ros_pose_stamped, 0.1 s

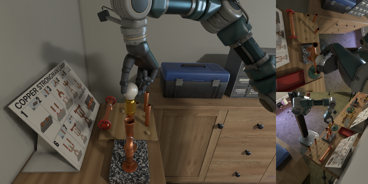R 561 -162 1113, 29 31 -90, -67 -61 -42, 36, tips 15 21 125, 22 72 125, 4 72 125, -10 40 66, -21 39 60. Base. Camera 592 259 1327, -11 -88 -46, -99 11 3
pose: {position: {x: 0.5611, y: -0.1616, z: 1.1125}, orientation: {x: -0.895, y: 0.390, z: -0.071, w: 0.206}}
gripper: {position: 0.0361}
thumb: {thumb_x: 0.0154, thumb_y: 0.0206, thumb_z: 0.1246}
index: {index_x: 0.0220, index_y: 0.0716, index_z: 0.1253}
middle: {middle_x: 0.0040, middle_y: 0.0718, middle_z: 0.1254}
ring: {ring_x: -0.0098, ring_y: 0.0399, ring_z: 0.0662}
little: {little_x: -0.0214, little_y: 0.0391, little_z: 0.0599}
base: {forward: 0.0000, left: 0.0000, turn_left: 0.000}

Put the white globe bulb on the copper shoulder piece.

pose: {position: {x: 0.5606, y: -0.1620, z: 1.1130}, orientation: {x: -0.893, y: 0.393, z: -0.072, w: 0.207}}
gripper: {position: 0.0213}
thumb: {thumb_x: 0.0169, thumb_y: 0.0306, thumb_z: 0.1230}
index: {index_x: 0.0213, index_y: 0.0628, index_z: 0.1235}
middle: {middle_x: 0.0040, middle_y: 0.0713, middle_z: 0.1252}
ring: {ring_x: -0.0099, ring_y: 0.0399, ring_z: 0.0654}
little: {little_x: -0.0212, little_y: 0.0391, little_z: 0.0599}
base: {forward: 0.0000, left: 0.0001, turn_left: 0.000}
